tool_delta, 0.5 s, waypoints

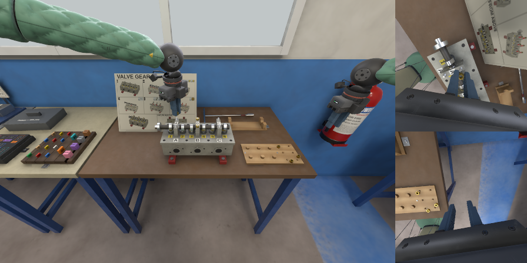R 560 379 506, 0 100 0, 99 0 14, 28. L -89 341 544, 1 100 0, 60 -1 80, 12. Base. Head 0 39. Camera 531, 0 64 77, 100 0 0

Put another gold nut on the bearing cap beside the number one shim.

R500501501500500500500 L503499507500500500488 B500500500
